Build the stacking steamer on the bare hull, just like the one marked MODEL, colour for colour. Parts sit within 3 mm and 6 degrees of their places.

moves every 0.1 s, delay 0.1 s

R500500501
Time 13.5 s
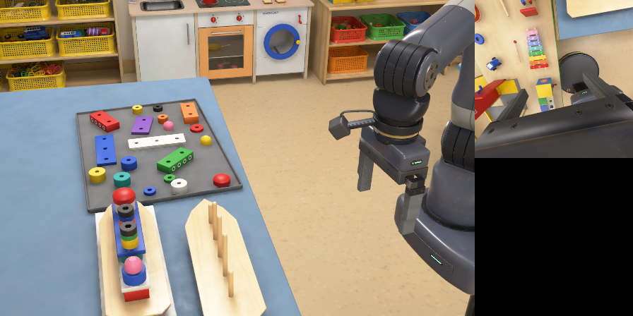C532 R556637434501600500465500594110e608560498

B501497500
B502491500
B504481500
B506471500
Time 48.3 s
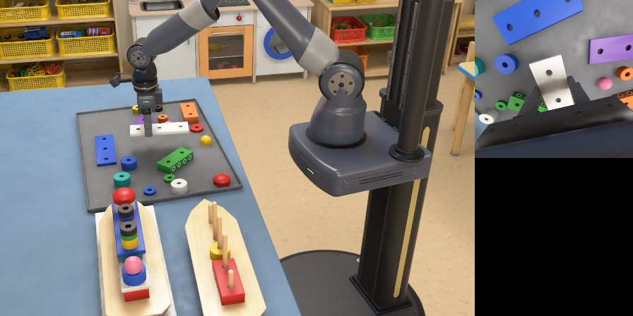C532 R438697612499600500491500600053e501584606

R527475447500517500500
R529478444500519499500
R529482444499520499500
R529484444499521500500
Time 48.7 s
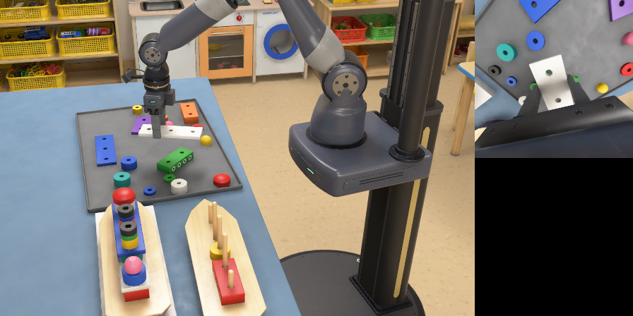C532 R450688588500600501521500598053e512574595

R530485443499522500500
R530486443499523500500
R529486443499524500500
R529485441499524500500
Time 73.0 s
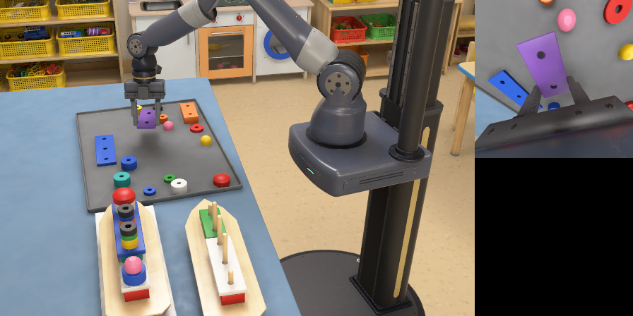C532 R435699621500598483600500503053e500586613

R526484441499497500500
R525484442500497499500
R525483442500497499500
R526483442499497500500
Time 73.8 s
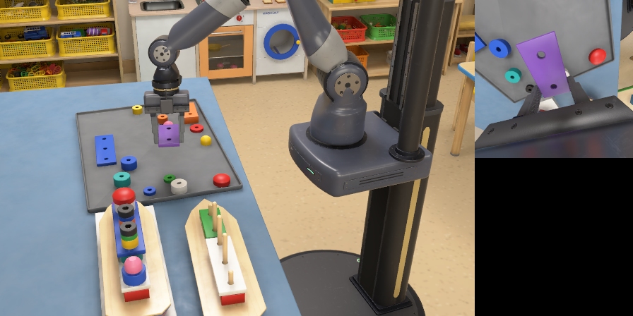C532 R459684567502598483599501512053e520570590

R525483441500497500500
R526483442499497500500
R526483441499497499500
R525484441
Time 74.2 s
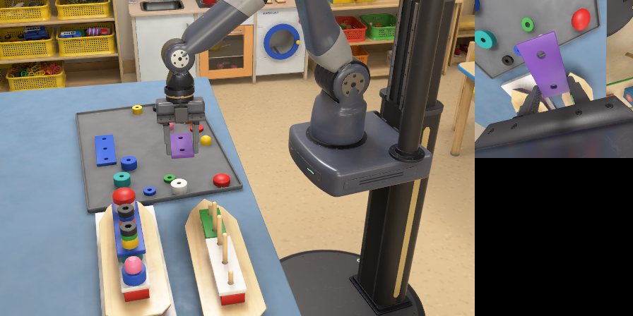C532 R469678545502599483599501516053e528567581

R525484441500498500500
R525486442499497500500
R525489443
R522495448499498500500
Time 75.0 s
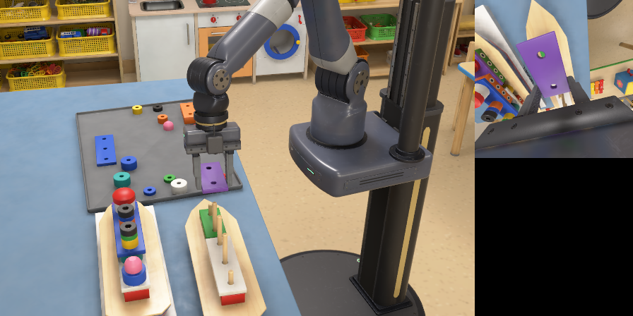C532 R487674503503599483598500521053e533570564

R501504500
R500500501
hold
hold
hold
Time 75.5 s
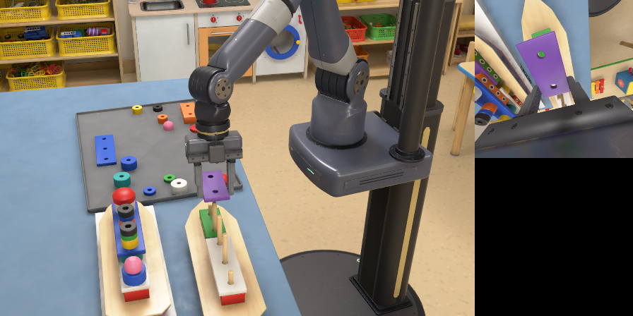C532 R487676502503598483598500521053e533570564

hold
R500499502
R499499503
hold
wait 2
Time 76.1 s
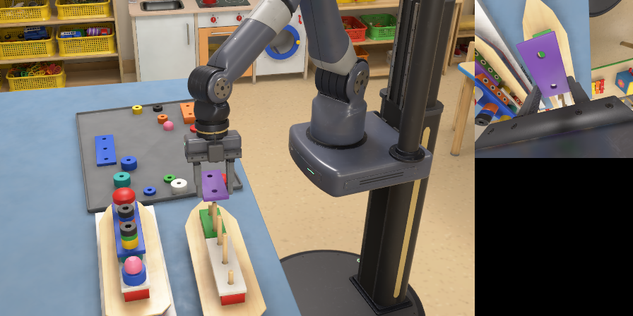C532 R487676503503598483598500521053e533570564

R501500501
R501502500500500499500
R500503500
R499504500
R500506500
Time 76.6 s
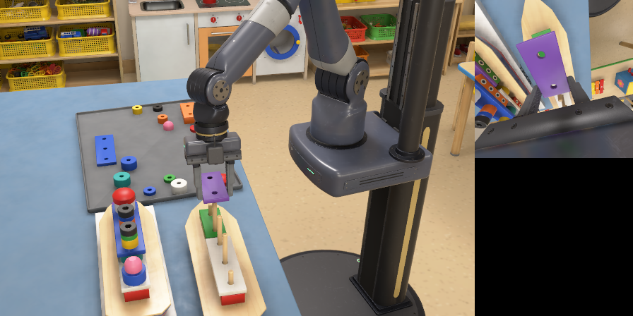C532 R487678502504598483598499521053e532571563

R501507501501500500500
R501508501
R500507501500500500500
R500510501
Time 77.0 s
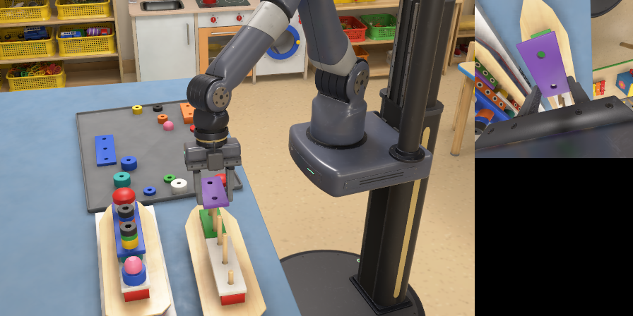C532 R487681502504599484598499521053e530573561

R500515501
R500520501
R500521501
R501519501
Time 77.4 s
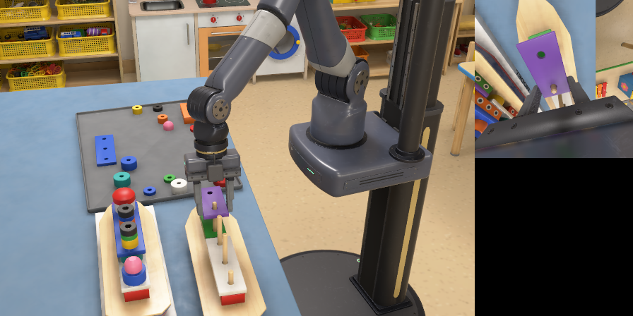C532 R487690502504599484598499521053e527575558

R501513501
R501511501
R500513501
R500514501
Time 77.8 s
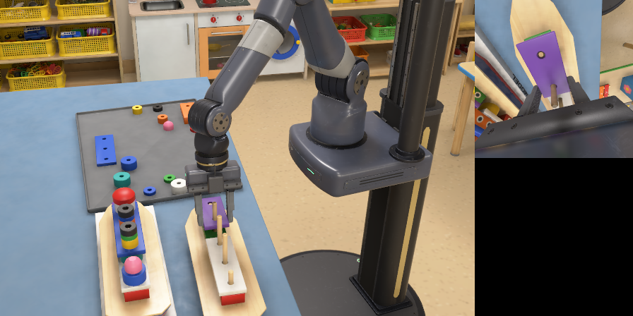C532 R487697502504599483598499521053e525578556

R500512501
R500508501
hold
hold
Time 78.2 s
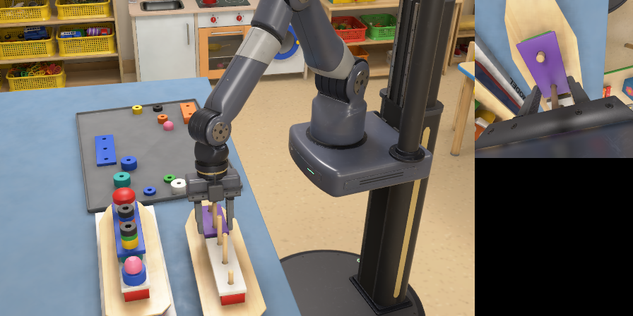C532 R487699502504599483598499521053e524580554

R501500501500500499510
R501500501500500499508
R500500501
hold
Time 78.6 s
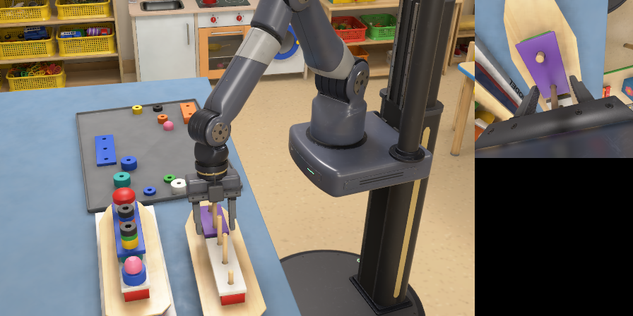C532 R487700502505599484598499521061e524580554

R500498501
R500490502499500501500
R499480504
R494474511499498500500
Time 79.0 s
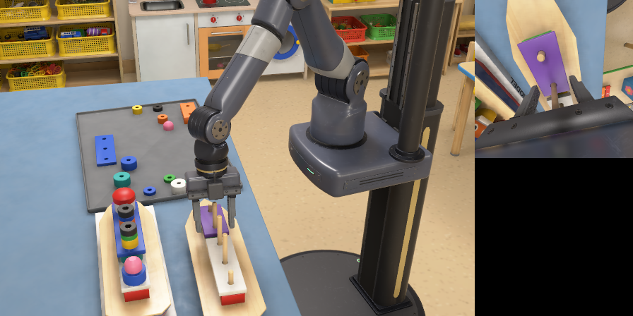C532 R487696503504598483598500521061e525578556

R487474521499497500500
R479480533499496500500
R473486542499494499500
R467492549498492499500
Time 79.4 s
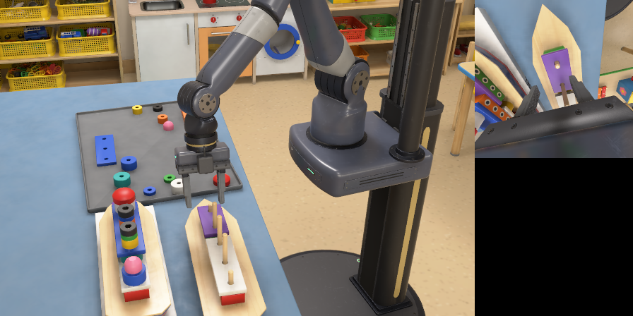C532 R476686518506598481596499529061e524573566

R464496554497491499500
R463501556497491499500
R463504556497490499500
R464506555497489499500
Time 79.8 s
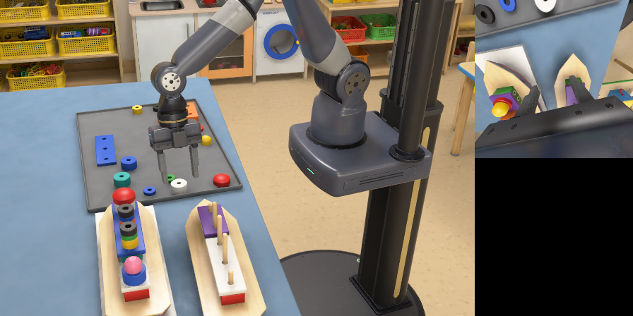C532 R460687541511597477591499542061e515575577

R464507555498489499497
R464507554498490499500
R464507555497490499500
R464507556497490499500
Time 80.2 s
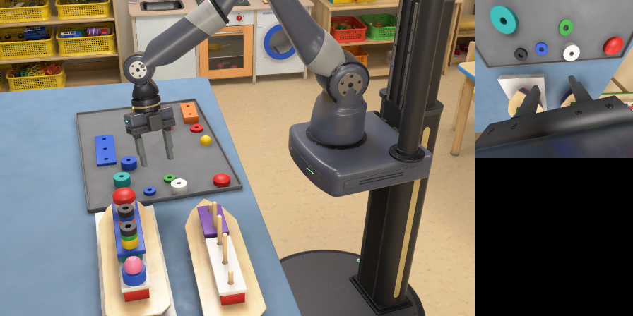C532 R446690562516595475584500554058e502583588

R464509555498491499500
R465512553499492498500
R468515549499493499500
R474519541499494499500
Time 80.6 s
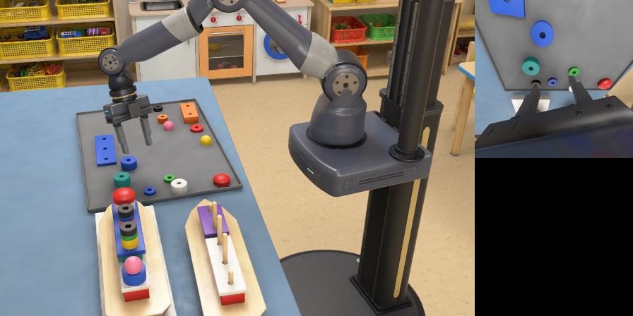C532 R428696587522594474576500565058e490596599

R481521531499496500500
R489519517
R495514508
R499507502
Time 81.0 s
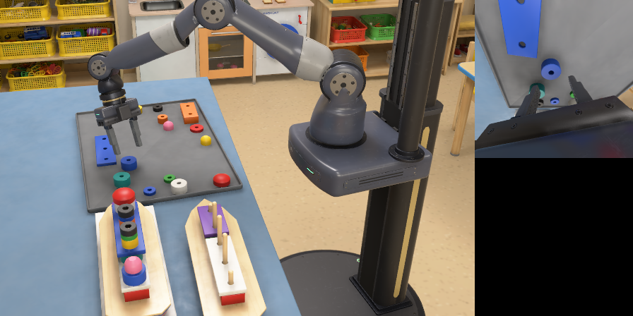C532 R424703594523594474574500567058e484606604

hold
R501500500
hold
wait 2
R502499499
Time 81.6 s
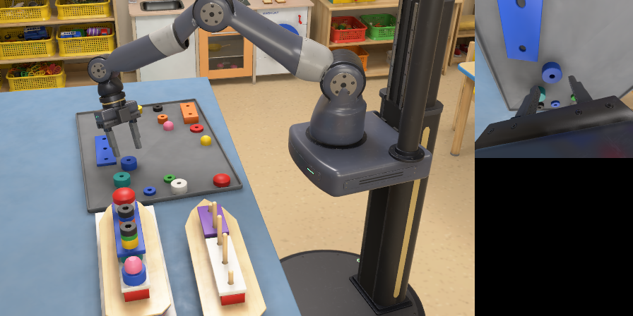C532 R424704594523594474574500567058e484607604

hold
R501499499
hold
hold
hold
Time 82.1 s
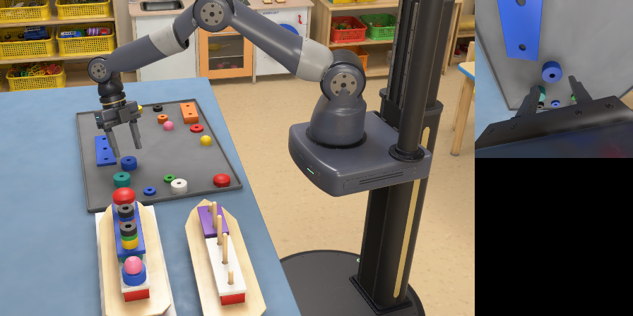C532 R424704593523594474574500567058e484607604

R501506500
R501513501
R501518501
R501518500501500500500
R501515500
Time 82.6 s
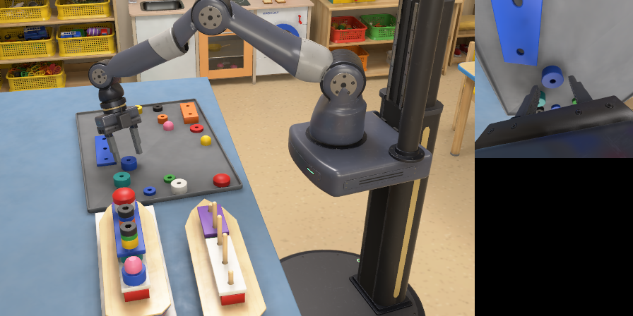C532 R424711593523594475574500567058e482611604

R501510500500500500500
R501504501
hold
hold
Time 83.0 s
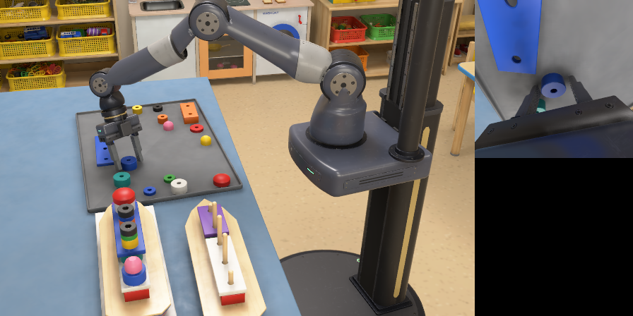C532 R424714593523594475574500567058e481612604

hold
R501499500500500500474
hold
hold
hold
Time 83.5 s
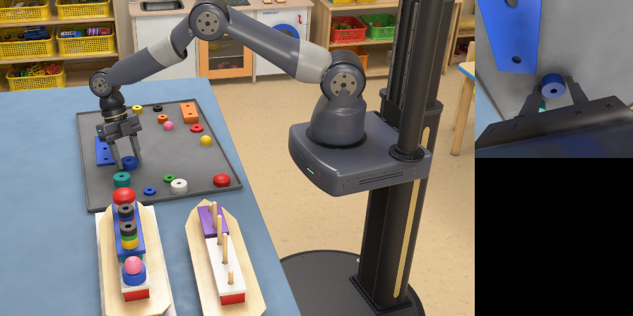C532 R424714593524594475574499567044e481613604

hold
hold
R501494500
R501485500
R501474500
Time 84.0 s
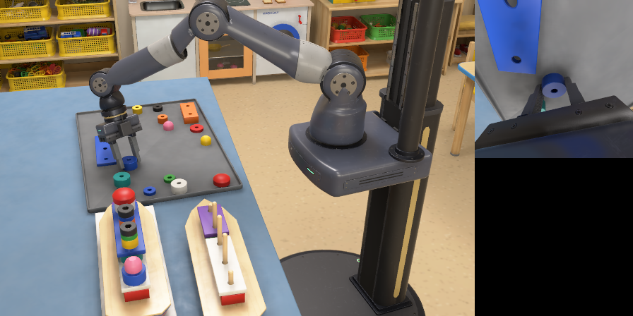C532 R424711593523594475574499567043e482611604

R502466499500499500500
R504462495500498500500
R507463489500497500500
R510465481500497500500
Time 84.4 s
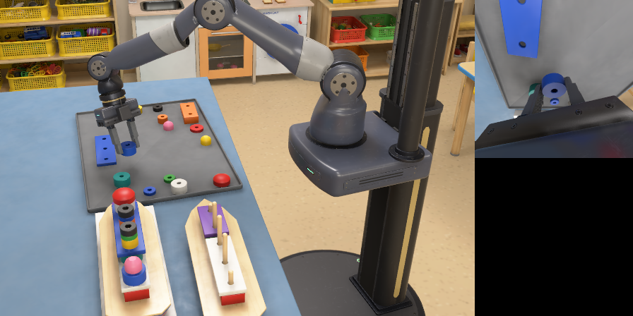C532 R425698592524594475573500568043e486602602

R513467474500496500500
R517468467500495500500
R521470460499494500500
R524473455499493500500
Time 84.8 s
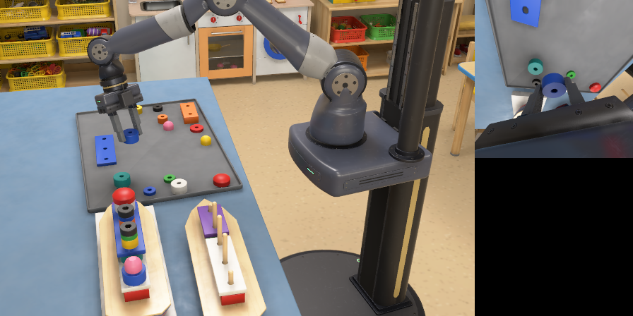C532 R431684579525594477568500573043e494591595

R526476451500492499500
R528478446500491499500
R528481445500491500500
R528483445499490500500
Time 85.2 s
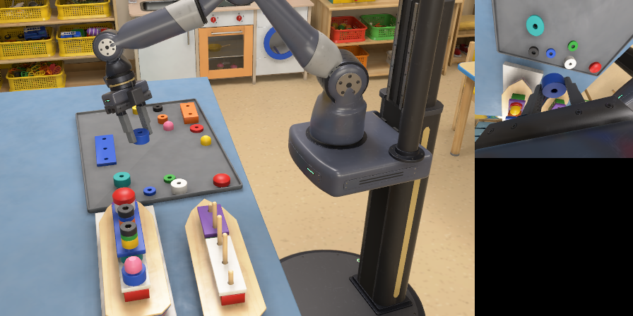C532 R442675557528594481559499581043e502583583

R529485444499490500500
R529487444499490500500
R529488443500490500500
R528489444500490500500
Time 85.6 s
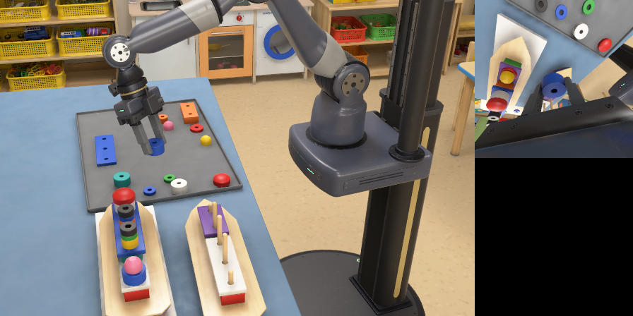C532 R456668529531594486544500590043e509581572

R529490444499489500500
R529492444499490500500
R530493442500490500500
R529495443500490499500
